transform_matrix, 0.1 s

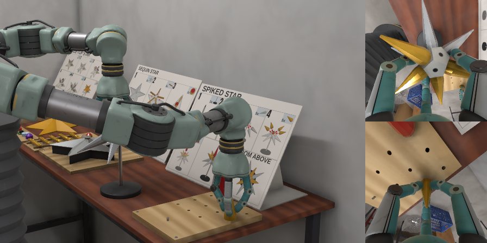R 570 -453 29, 0 0 -100, 7 -100 0, 19, tips 0 -16 146, 15 9 145, -16 10 146. L 498 -86 177, 0 0 -100, 100 0 0, 67, tips 0 64 146, 27 -15 147, -26 -15 147. Base. Camera -465 -1342 595, 68 69 -25, 72 -70 0
right matrix: 0.998 0.067 0.003 0.570 0.067 -0.998 0.003 -0.453 0.003 -0.002 -1.000 0.029; gripper: 0.019; thumb: 0.000 -0.016 0.146; index: 0.015 0.009 0.145; middle: -0.016 0.010 0.146
left matrix: -0.002 1.000 -0.001 0.498 1.000 0.002 0.002 -0.086 0.002 -0.001 -1.000 0.177; gripper: 0.067; thumb: 0.000 0.064 0.146; index: 0.027 -0.015 0.147; middle: -0.026 -0.015 0.147
base: 0.000 0.000 0.000

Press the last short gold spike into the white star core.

right matrix: 0.998 0.067 0.003 0.570 0.067 -0.998 0.002 -0.453 0.003 -0.002 -1.000 0.029; gripper: 0.004; thumb: 0.000 0.005 0.135; index: -0.008 -0.005 0.130; middle: 0.009 -0.005 0.129
left matrix: -0.002 1.000 0.000 0.498 1.000 0.002 0.002 -0.086 0.002 0.000 -1.000 0.176; gripper: 0.046; thumb: 0.000 0.052 0.146; index: 0.020 -0.011 0.144; middle: -0.019 -0.011 0.144
